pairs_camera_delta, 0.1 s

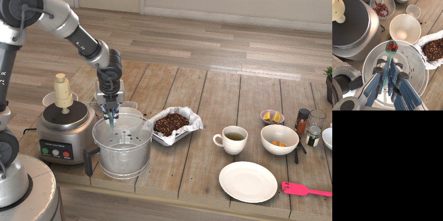R -187 13 1322, -10 55 83, 98 -9 18, 9. Camera 1731, 3 -83 -56

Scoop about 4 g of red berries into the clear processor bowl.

position x=+0 y=+18 z=-16 rotation rx=-1.2 ry=+5.1 rz=+3.2 grip=-9
